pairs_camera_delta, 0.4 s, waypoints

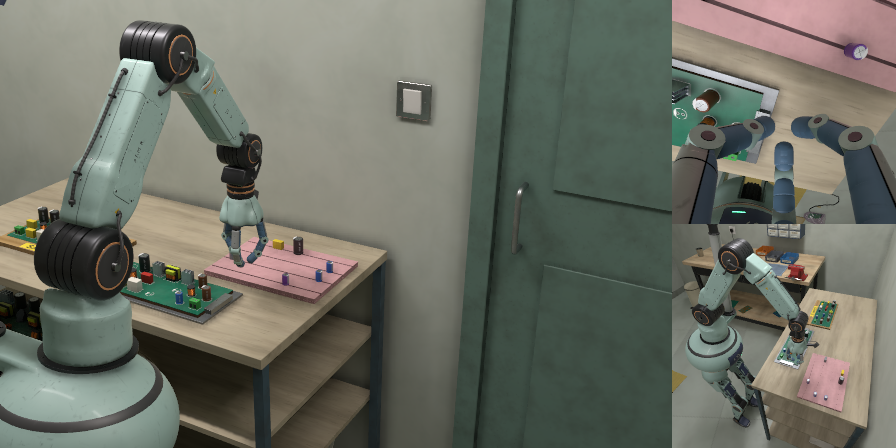R -204 75 1862, -1 92 39, 75 27 -60, 17, tips 0 -18 146, 14 8 145, -14 8 145. Base. Camera 918, 1 -92 -40

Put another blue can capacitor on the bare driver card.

position x=+144 y=-16 z=+54 rotation rx=+0.3 ry=+1.7 rz=-0.1 grip=+4 thumb thumb_x=+0 thumb_y=-1 thumb_z=+0 index index_x=+2 index_y=+1 index_z=+1 middle middle_x=-2 middle_y=+1 middle_z=+1
